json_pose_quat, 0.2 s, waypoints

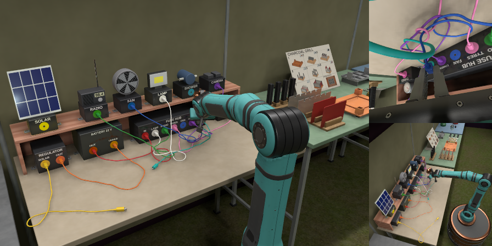R 709 -26 119, 69 -17 -70, 23 97 0, 12. Base. Camera -638 446 819, 86 -25 -45, -28 -96 -1
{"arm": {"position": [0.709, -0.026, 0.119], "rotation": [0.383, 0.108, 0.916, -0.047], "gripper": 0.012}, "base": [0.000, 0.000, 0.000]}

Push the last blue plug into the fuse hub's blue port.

{"arm": {"position": [0.746, -0.006, 0.079], "rotation": [0.386, -0.052, 0.921, 0.023], "gripper": 0.000}}
